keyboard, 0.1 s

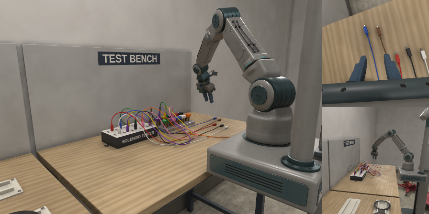R 295 228 1329, 31 90 32, 54 11 -84, 34. Base. Camera 377, 0 20 98, 100 1 0

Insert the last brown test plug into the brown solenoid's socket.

> d14 f8 w8 i2 q1 l4
